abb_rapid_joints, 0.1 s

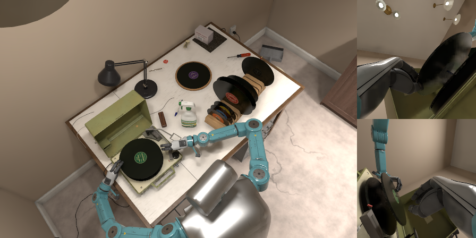R joints 89 41 -89 115 -16 -9 70, 538 35 206, 55 60 -59, -1 71 71, 14, tips 15 32 124, 21 61 125, 4 61 125. L joints 61 50 -65 54 20 76 48, 614 289 151, 54 -82 -19, 1 23 -97, 1, tips 15 -39 125, 22 -55 125, 4 -53 126. Torso joints 197. Base. Camera -55 234 1609, 44 -22 -87, -52 -85 -5
T_ROB_R: MoveAbsJ [89.1,41.5,-88.9,114.7,-16.0,-8.9,70.2], vmax, fine, tool0;
T_ROB_R: g_MoveTo 14.1;
T_ROB_R: Set_thumb [14.8,31.8,123.9];
T_ROB_R: Set_index [20.9,61.1,125.4];
T_ROB_R: Set_middle [3.7,60.9,124.8];
T_ROB_L: MoveAbsJ [61.1,50.5,-65.2,53.9,20.2,76.2,47.7], vmax, fine, tool0;
T_ROB_L: g_MoveTo 0.6;
T_ROB_L: Set_thumb [14.8,-38.5,125.1];
T_ROB_L: Set_index [21.7,-54.9,125.1];
T_ROB_L: Set_middle [4.2,-53.2,125.6];
Set_torso [197.4];
Set_base [0.0,0.0,0.0];

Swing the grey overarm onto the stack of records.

T_ROB_R: MoveAbsJ [104.3,40.1,-101.0,107.9,-9.2,2.0,72.1], vmax, fine, tool0;
T_ROB_R: g_MoveTo 14.4;
T_ROB_R: Set_thumb [14.7,31.3,124.0];
T_ROB_R: Set_middle [3.7,61.1,124.9];
T_ROB_L: MoveAbsJ [61.2,50.5,-65.3,53.8,20.1,76.2,47.8], vmax, fine, tool0;
T_ROB_L: g_MoveTo 0.0;
T_ROB_L: Set_thumb [11.9,-59.8,116.3];
T_ROB_L: Set_index [20.9,-46.9,122.0];
T_ROB_L: Set_middle [4.8,-45.9,122.0];
Set_base [0.1,-0.1,0.0];
